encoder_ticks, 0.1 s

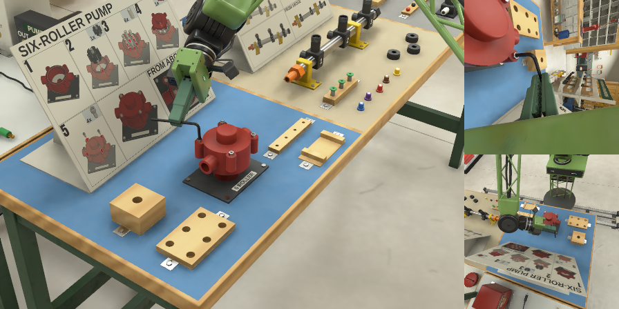R joints 5 46 95 56 81 -54, 848 129 118, -26 84 -47, -14 45 88, 4. Torso joints 586. Camera 178 902 795, 46 -66 -59, -82 -58 1
2105,2572,3130,2683,2967,1433,4,586

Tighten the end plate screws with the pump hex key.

2119,2553,3182,2755,2897,1433,0,586
